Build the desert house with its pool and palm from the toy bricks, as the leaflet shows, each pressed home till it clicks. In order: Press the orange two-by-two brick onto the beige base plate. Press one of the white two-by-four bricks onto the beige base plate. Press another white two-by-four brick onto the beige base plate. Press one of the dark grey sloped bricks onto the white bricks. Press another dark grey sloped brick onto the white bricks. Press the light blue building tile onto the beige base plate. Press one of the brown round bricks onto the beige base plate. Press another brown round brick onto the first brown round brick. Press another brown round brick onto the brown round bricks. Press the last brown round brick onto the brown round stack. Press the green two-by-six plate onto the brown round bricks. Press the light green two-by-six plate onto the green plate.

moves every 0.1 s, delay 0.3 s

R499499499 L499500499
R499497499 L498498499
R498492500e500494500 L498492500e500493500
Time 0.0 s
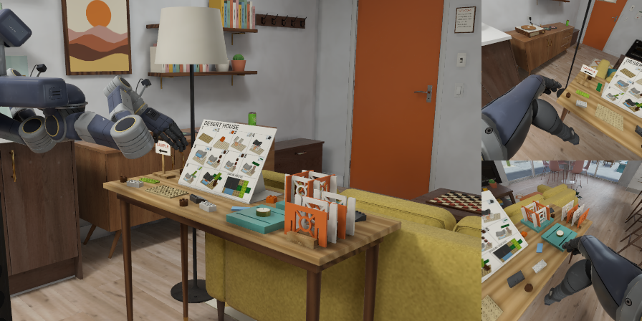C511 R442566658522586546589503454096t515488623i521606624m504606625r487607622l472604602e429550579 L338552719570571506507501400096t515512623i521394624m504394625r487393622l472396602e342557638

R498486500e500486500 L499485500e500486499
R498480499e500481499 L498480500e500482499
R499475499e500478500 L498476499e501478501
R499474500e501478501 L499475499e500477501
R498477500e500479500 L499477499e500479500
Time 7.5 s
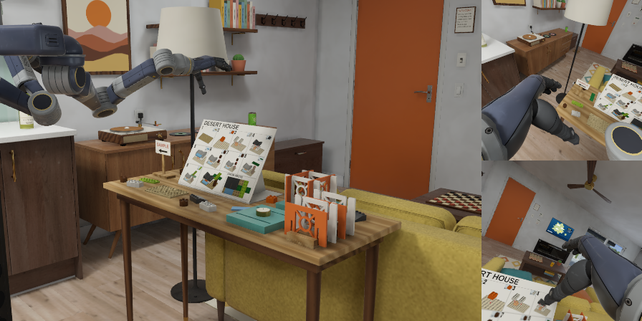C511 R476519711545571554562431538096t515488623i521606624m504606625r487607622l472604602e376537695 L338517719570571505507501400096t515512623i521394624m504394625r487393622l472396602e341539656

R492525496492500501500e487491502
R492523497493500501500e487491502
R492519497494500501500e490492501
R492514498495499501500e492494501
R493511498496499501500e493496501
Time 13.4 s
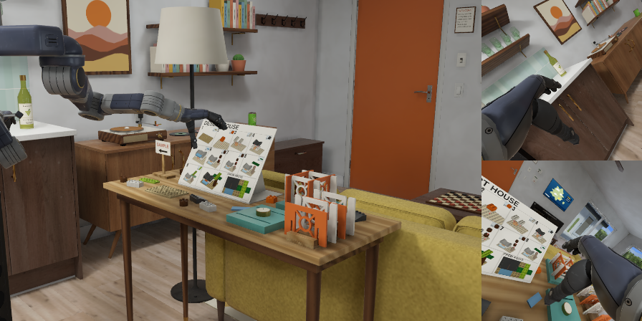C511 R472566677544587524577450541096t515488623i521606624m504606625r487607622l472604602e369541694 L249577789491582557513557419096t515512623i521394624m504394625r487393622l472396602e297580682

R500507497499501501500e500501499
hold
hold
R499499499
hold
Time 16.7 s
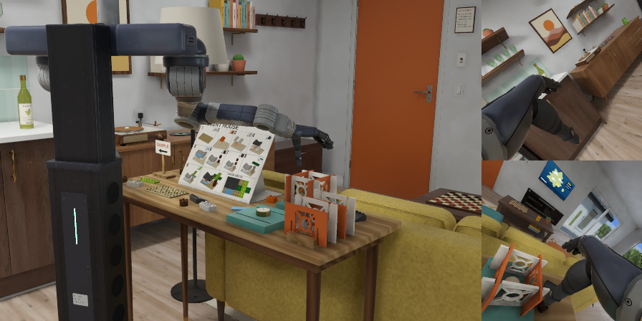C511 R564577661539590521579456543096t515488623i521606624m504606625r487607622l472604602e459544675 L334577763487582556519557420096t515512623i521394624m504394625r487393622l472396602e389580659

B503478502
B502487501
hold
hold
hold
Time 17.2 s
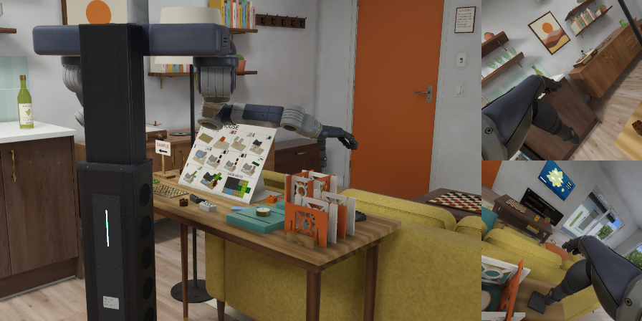C511 R582577660539590522578456544096t515488623i521606624m504606625r487607622l472604602e477544673 L351577759486582556520557421096t515512623i521394624m504394625r487393622l472396602e407580655

hold
hold
hold
hold
Ri501500500r500489501l500498501
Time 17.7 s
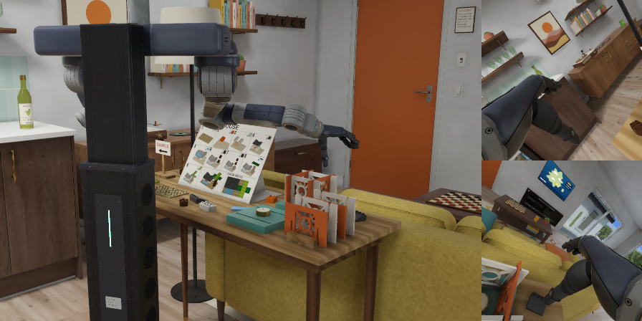C511 R582576660539590522578456544096t515488623i521606624m504606625r487607622l472604602e478544673 L351577759486582556520557421096t515512623i521394624m504394625r487393622l472396602e408580655

Ri502500500m501500500r500458494l502476507
Ri502500500m502500500r502437467l506446496
Rm502500500r503450448l507439468
Rl505462455
Rl501489465
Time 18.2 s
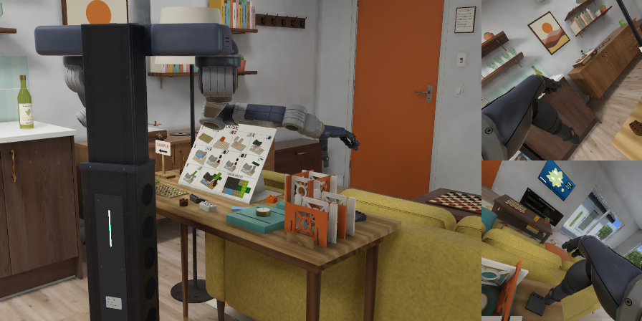C511 R582577660539590522578456544096t515488623i522605624m504606625r487590622l472597606e478544672 L351577759486582556520557421096t515512623i521394624m504394625r487393622l472396602e408580655

Rl500500486
Rt500501500i501498501m500499500r500500495l500501494
R494500503500499500500t500509501i500488501m500491500
R486500509500497500500t500511501i500486501m500488500
R477500515500494499500t500514501i500489500m500488500
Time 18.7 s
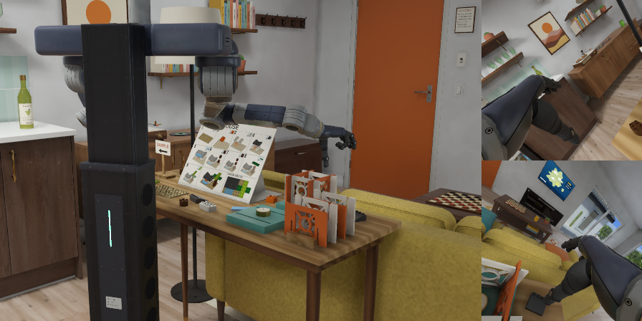C511 R582577660539590521578456544096t515488623i523606624m506606625r490540571l478538563e478544672 L351577759486582556520557421096t515512623i521394624m504394625r487393622l472396602e408580655

R468502521501492498500t500512500i500490499m500488500e464501492
R462505525503490497500t500512500i500489500m500488500e457501488
R458506528505489497500t500513500i500488500m500488500e455503482
R458509529505489498500t500506500i500495500m500494500e457503479
R458511529504488499500t500504500i500496500m500495500e462500479
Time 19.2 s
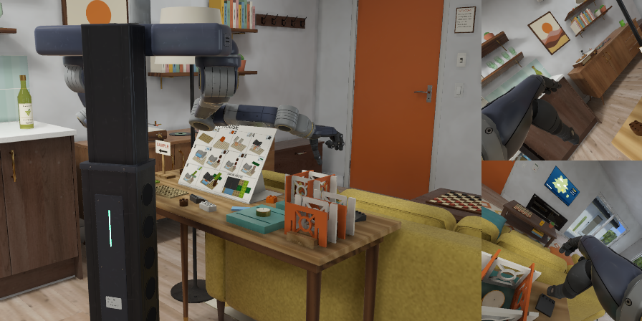C511 R573577667538589525574454550072t515503624i523589625m506591625r490540566l479539560e467545670 L351577759486582556520557421096t515512623i521394624m504394625r487393622l472396602e408580655

R459513529501488502500t500498500i501500500m500499500e468495483
R460515529498489505500t500505500i500496500m500497500r500501499l500500499e475488489
R464517527494489508500t500503500i500499500e484483498
R469519524490490510500t500507499i500497499m500496499e493478506
R475519521487492511500t499500500i500501500m500499500r500500501l501500500e500474512
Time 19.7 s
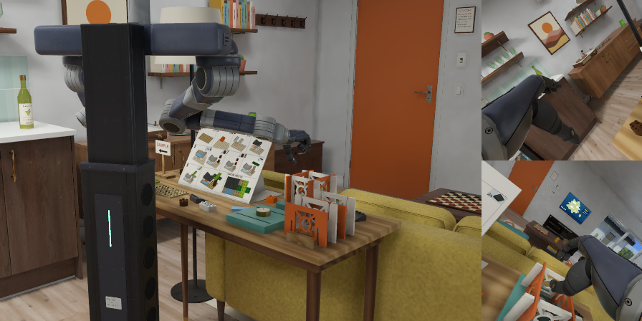C511 R550582683534586539560449561050t515514624i524578625m506580625r490540566l479539560e445545660 L351577759486582556520557421096t515512623i521394624m504394625r487393622l472396602e408580655

R481519517486493510500t500499500e506476514
R486520512486493510500e512480516
R490521509486494511500
R494523507487495510500
R498525504489495509500
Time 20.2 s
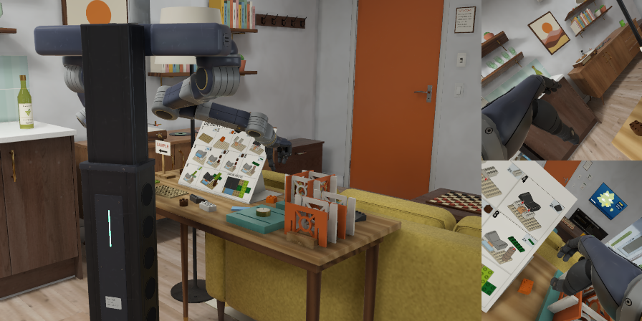C511 R533593696512596525556473578044t515517624i524577625m506577625r490540566l479539559e441534662 L351577759486582556520557421096t515512623i521394624m504394625r487393622l472396602e408580655

R500528501493497506500e518506508
R501529499497499502500e511512502
R500524498
R499517498500500500500
R500509499
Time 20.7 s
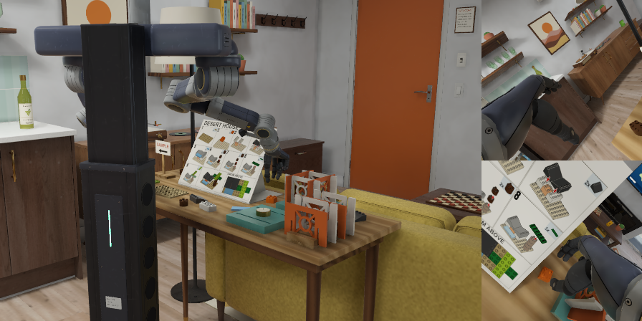C511 R529607699494600504550500586046t515517624i524577625m506577625r490540566l479539559e451530669 L351577759486582556520557421096t515512623i521394624m504394625r487393622l472396602e408580655

R500504499
hold
hold
R500500499
R501506500
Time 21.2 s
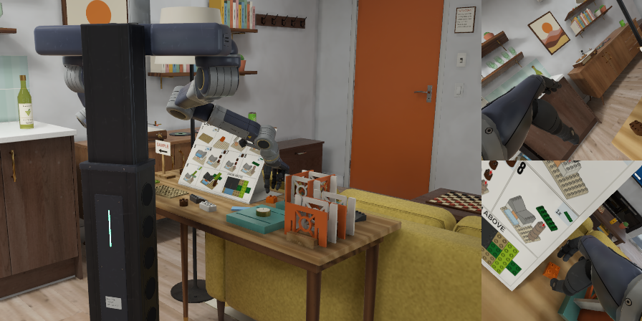C511 R529616699494600503550500587046t515517624i524577625m506577625r490540566l479539559e452535669 L351577759486582556520557421096t515512623i521394624m504394625r487393622l472396602e408580655

R501513500501500500500
R501516499
R501516499t500503500i500497500m500497500
R500512500t500506500r500500499
R500507499t500503500i500497500e502501501
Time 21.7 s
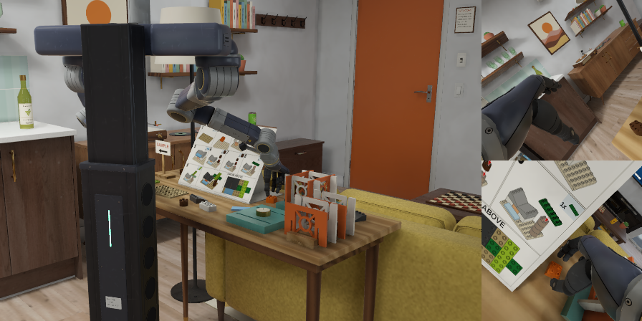C511 R529620699494600504550500587046t515517624i524577625m506577625r490540566l479539559e453538668 L351577759486582556520557421096t515512623i521394624m504394625r487393622l472396602e408580655

Rt500506499i500497499m500497499
Rt500499500i500499500m500499500
hold
Rt500503501i500497501m500496501
Rt500504500i500496500
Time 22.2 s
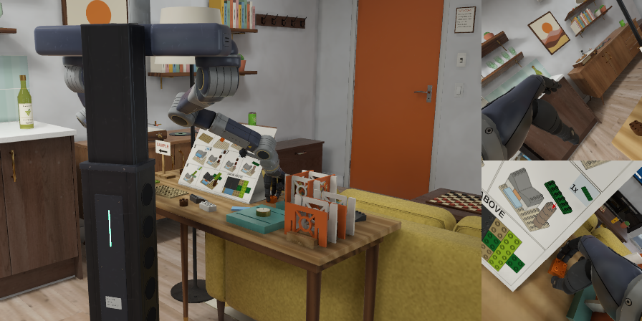C511 R530624699494600504550500587036t515522624i524573625m506573625r490540566l479539559e454541667 L351577759486582556520557421096t515512623i521394624m504394625r487393622l472396602e408580655

Rt500505500i500495500m500495500
R500500499t500505500i500494500m500494500
Rt499500500m500497500
Rt500505499i500498499m500497499
R500500499t501514496i499495498m500494497r500500498l500501498
Rt502523493i499492497m500491496r500500497l500500497
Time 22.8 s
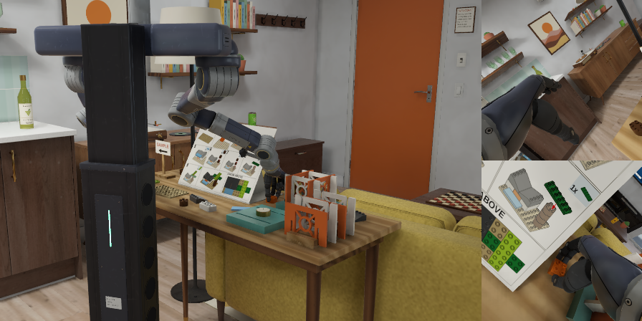C511 R530624699494600504550500587029t515524625i524569626m506568626r490540566l479539559e454541667 L351577759486582556520557421096t515512623i521394624m504394625r487393622l472396602e408580655

R500496499t502524493i499490498m500490496
R500489499i499489497m500488496r500500497l501500498
R500483499r500500497l501501498
R500480499l501501498
R500483499i498489497r500500497l500500498
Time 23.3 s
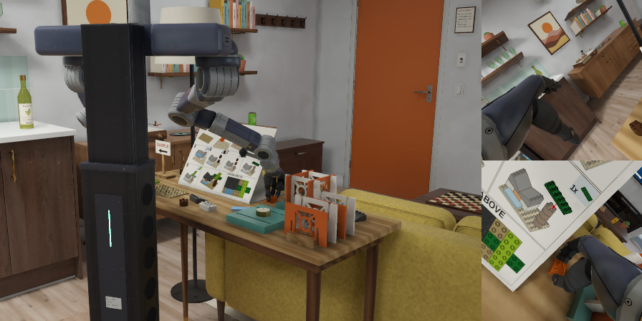C511 R529624699494600504550500587026t515526624i524568625m506567625r490540563l479539557e454540667 L351577759486582556520557421096t515512623i521394624m504394625r487393622l472396602e408580655

R500491499
Rt502523493r499501497l500500498
hold
hold
R501492499r500501499l500501499e501493503
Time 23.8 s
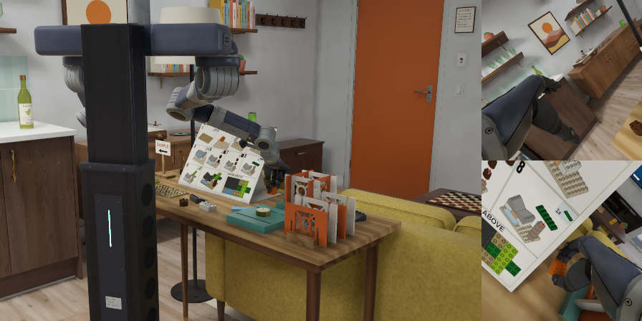C511 R529616699494600504550499587026t515526624i524567625m507567626r491540559l479540554e452536668 L351577759486582556520557421096t515512623i521394624m504394625r487393622l472396602e408580655

R501483499e498487504
R500473499e497482504
R500467499r500501499l500501499e495479504
R500462499e495476504
R500459499e497472504
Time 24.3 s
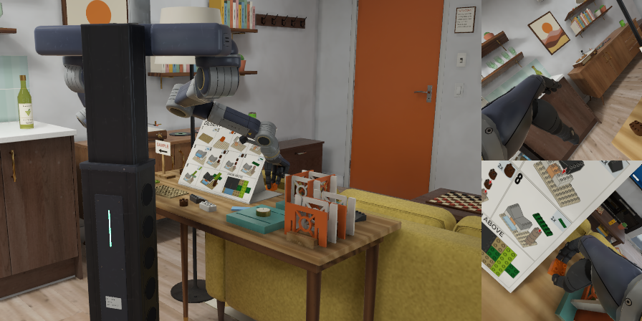C511 R530611699494600504550500587026t515526624i524567625m507567626r490542557l478541552e452533669 L351577759486582556520557421096t515512623i521394624m504394625r487393622l472396602e408580655

R500458499e497471503
R500459499e496474501
R501459499e497473501
R501458499e497473499
R501459499500499500500e499475499
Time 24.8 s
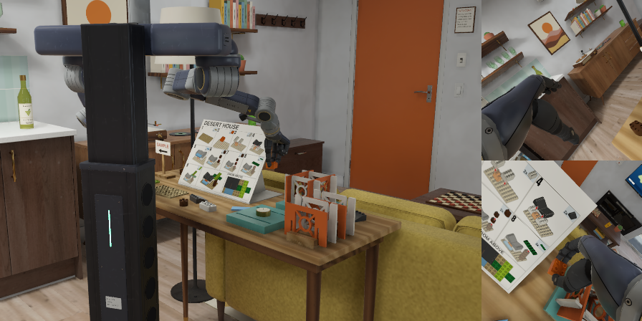C511 R529589699494600504550499587026t515526624i524567625m507567626r490542556l478542551e449520671 L351577759486582556520557421096t515512623i521394624m504394625r487393622l472396602e408580655

R499463501500497499500e499478498
R490475506502491498500
R481488510504486497500
R477495512505483497500
R474499512505482497500e491503494
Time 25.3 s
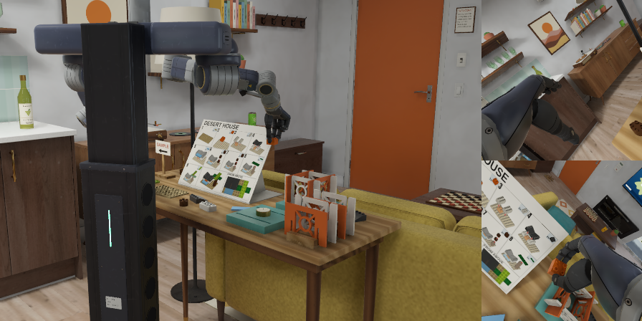C511 R529568700495600504547498588026t515526624i524567625m507567626r490542556l478542551e448506670 L351577759486582556520557421096t515512623i521394624m504394625r487393622l472396602e408579655

R473501511505483497500e490503493
R472501510505483497500e487505492
R471502510506483497500e487507492
R470503511506483497500e488506492
R469504511505483497500
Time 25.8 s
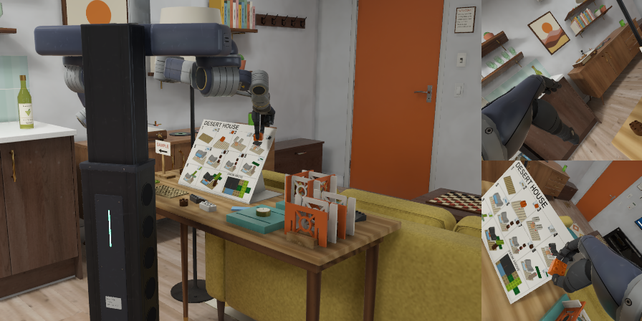C511 R515567707499599512517488598026t515526624i524567625m507567626r490542556l478542551e442506666 L351577759486582556520557421096t515512623i521394624m504394625r487393622l472396602e408580655

R467504512505483497500
R465505512505483498500e490508491
R462505513504482498500e490505491
R460506514503482498500t503523493m499488495r500501500e490506490
R458507514503482498500e490506489
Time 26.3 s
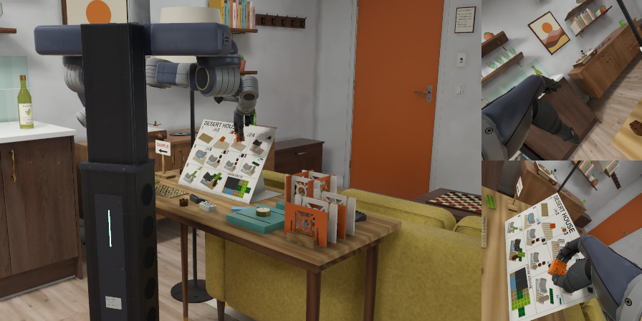C511 R498569714500598522484479596026t515526624i524567625m507567626r490542556l478542551e435511661 L351577759486582556520557421096t515512623i521394624m504394625r487393622l472396602e408580655

R455507515502483499500e490506489
R453508516500484499500e492507490
R453510516498485499500e494505492
R452509517497486500500e494502493
R452510516496487500500e496503495
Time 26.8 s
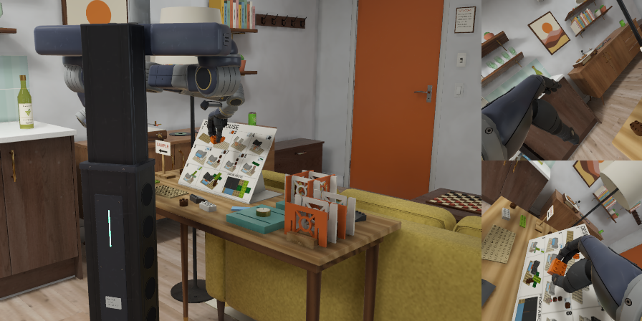C511 R474573723495597525452476584026t516526624i524567625m506567625r490543556l478542551e428513655 L351577759486582556520557421096t515512623i521394624m504394625r487393622l472396602e408580655

R452511515495489500500e497505496
R452510515493491499500e500502500
R452512515492493499500e501503501
R452513514491494499500e503505503
R455516511491496498500e505507506
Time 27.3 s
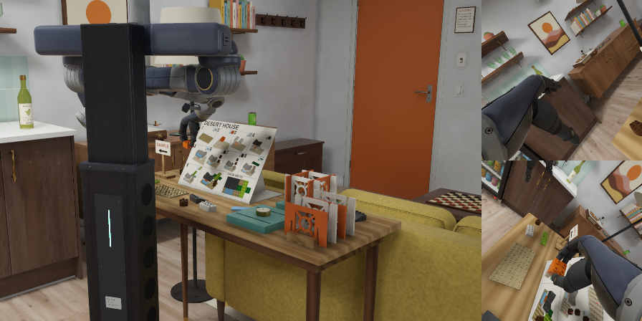C511 R447579732491598515433483572026t516526624i524567625m506567625r490543556l478542551e425516651 L351577759486582556520557421096t515512623i521394624m504394625r487393622l472396602e408580655

R463523506492498498500
R472530502494499498500
R485536499497500499500
R496539498499500500500e509520505
R502540498e511520507
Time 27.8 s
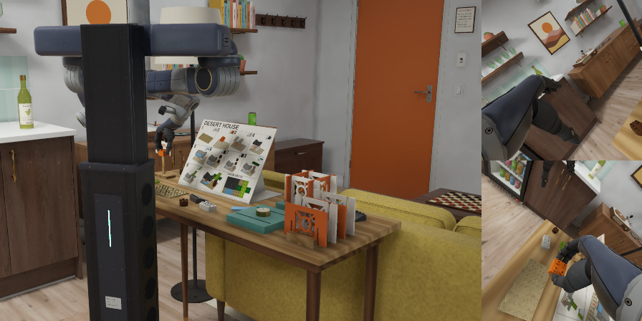C511 R423590737494600497426498567026t516526624i524567625m506567625r490543556l478542551e427519652 L351577759486582556520557421096t515512623i521394624m504394625r487393622l472396602e408580655

R502539499e512522506
R501535499e511520504
R500529499e511516505
R501521499e509512504
R501514498e506508502
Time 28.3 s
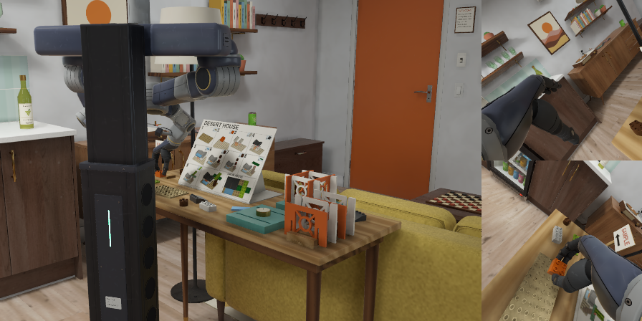C511 R421611737495600494426500567026t516526624i524567625m506567625r490543556l478542551e431531655 L351577759486582556520557421096t515512623i521394624m504394625r487393622l472396602e408580655

R501506498
Rt501523493m499489496
hold
hold
hold
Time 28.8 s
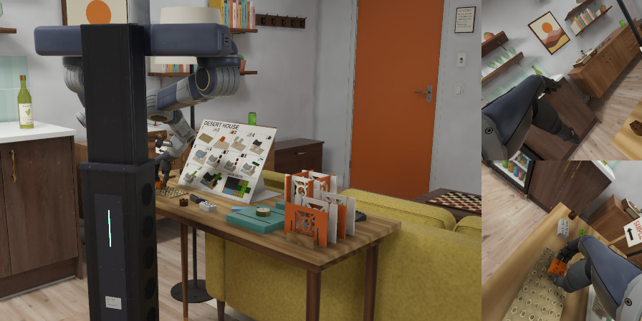C511 R421620737495600495426499567026t516526624i524567625m506567625r490543556l478542551e435536656 L351577759486582556520557421096t515512623i521394624m504394625r487393622l472396602e408580655

hold
R502499499
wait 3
R501501499500499501500
R501502499500498501500
R501503499500498500500
R500503499
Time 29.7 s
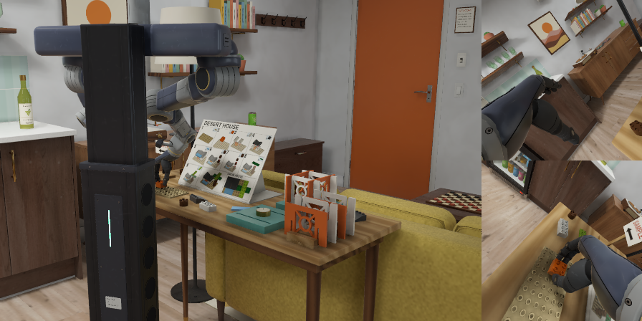C511 R421620737495600495426499567026t516526624i523567625m505567625r490543556l478542551e435536656 L351577759486582556520557421096t515512623i521394624m504394625r487393622l472396602e408580655

R501503499
R501503498
R500504499
R500507499
R501509498
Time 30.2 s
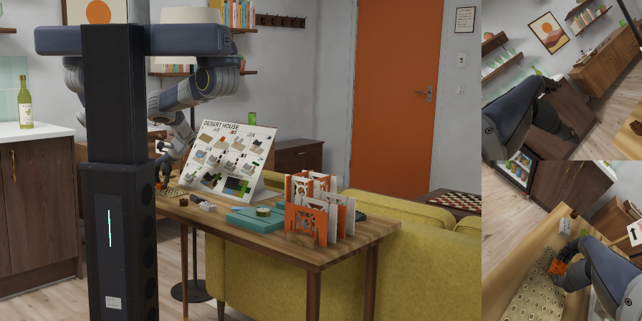C511 R421622737494600495424499566026t516526624i523567625m505567625r490543556l478542551e437537657 L351577759486582556520557421096t515512623i521394624m504394625r487393622l472396602e408580655

R501512498t500523493m500490497
hold
R501509498t502523493m500490496
R501506498
R501502498
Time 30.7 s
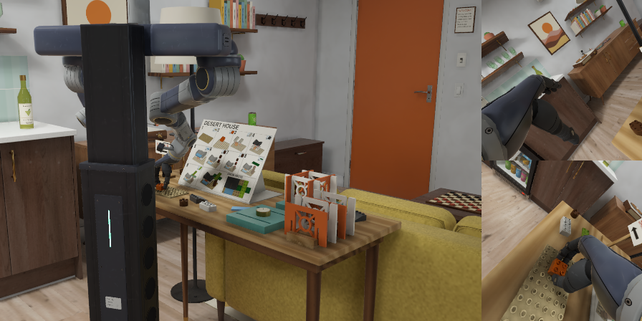C511 R421623737494600495425499566026t515525624i523567625m506566625r490543556l478542551e438539658 L351577758486582556520557421096t515512623i521394624m504394625r487393622l472396602e408580655

R501501498
hold
hold
hold
hold
